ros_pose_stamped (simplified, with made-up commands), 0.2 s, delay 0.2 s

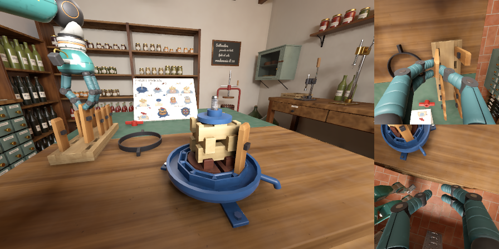R 440 -217 203, 21 34 -92, 82 -58 -3, 17, tips 0 -18 146, 12 17 147, -12 17 147. L 447 499 176, -2 2 -100, -47 88 3, 5, tips 0 10 145, 12 -12 146, -12 -11 146. Base. Head 24 17. Camera 193 38 241, 87 39 -30, 41 -91 0
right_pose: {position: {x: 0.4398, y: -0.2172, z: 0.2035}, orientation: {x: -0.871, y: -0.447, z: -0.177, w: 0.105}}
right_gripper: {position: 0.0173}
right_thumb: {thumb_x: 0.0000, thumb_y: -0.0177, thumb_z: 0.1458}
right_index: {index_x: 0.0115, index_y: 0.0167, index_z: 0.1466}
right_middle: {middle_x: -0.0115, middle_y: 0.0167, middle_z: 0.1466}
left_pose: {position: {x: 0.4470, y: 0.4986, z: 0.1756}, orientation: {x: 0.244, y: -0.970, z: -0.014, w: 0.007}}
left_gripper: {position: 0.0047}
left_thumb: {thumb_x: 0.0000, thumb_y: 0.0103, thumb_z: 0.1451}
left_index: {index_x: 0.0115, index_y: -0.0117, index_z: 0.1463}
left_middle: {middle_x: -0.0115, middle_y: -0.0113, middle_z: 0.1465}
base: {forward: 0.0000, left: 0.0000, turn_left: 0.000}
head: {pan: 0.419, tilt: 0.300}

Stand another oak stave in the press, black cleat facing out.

right_pose: {position: {x: 0.4402, y: -0.2172, z: 0.2030}, orientation: {x: -0.871, y: -0.447, z: -0.176, w: 0.106}}
right_gripper: {position: 0.0174}
right_thumb: {thumb_x: 0.0000, thumb_y: -0.0171, thumb_z: 0.1457}
right_index: {index_x: 0.0115, index_y: 0.0168, index_z: 0.1466}
right_middle: {middle_x: -0.0115, middle_y: 0.0163, middle_z: 0.1466}
left_pose: {position: {x: 0.4716, y: 0.4377, z: 0.1861}, orientation: {x: -0.167, y: -0.986, z: -0.011, w: 0.004}}
left_gripper: {position: 0.0000}
left_thumb: {thumb_x: 0.0000, thumb_y: -0.0038, thumb_z: 0.1379}
left_index: {index_x: 0.0115, index_y: -0.0015, index_z: 0.1419}
left_middle: {middle_x: -0.0115, middle_y: 0.0017, middle_z: 0.1415}
base: {forward: -0.0001, left: 0.0001, turn_left: 0.000}
head: {pan: 0.417, tilt: 0.300}
